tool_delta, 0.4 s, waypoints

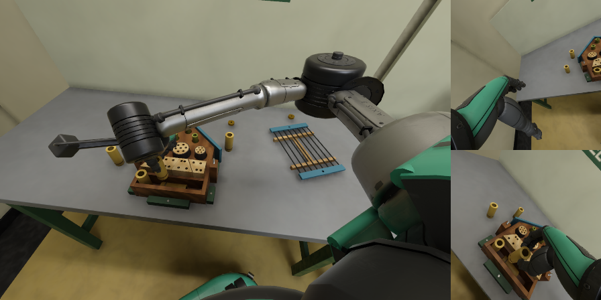R -151 356 276, -2 100 2, -24 -3 97, 24, tips 15 28 124, 24 67 125, 6 66 125, -10 42 58, -22 41 53. L -464 107 89, 0 100 0, 32 0 -95, 96, tips 15 12 123, 21 -106 124, 4 -106 125, -13 -107 122, -28 -104 102. Base. Head -28 43. Camera 504, 3 74 67, 100 -5 0

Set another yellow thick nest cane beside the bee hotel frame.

R541540456502500500485t500504499i500497500m500499500r500500501l500500501 L500500500 B500500500
